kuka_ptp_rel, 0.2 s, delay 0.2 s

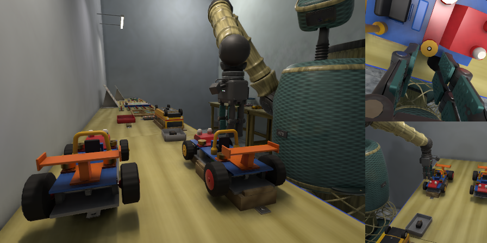R joints 146 8 58 118 -40 -56 70, 494 137 114, 1 0 -100, 13 -99 0, 32. Torso joints 402. Camera 758 681 246, -21 -96 -18, -98 21 0

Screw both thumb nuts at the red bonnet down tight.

PTP_REL {A1 -0.06, A2 -0.16, A3 -0.11, A4 0.08, A5 -0.08, A6 0.25, A7 0.09}
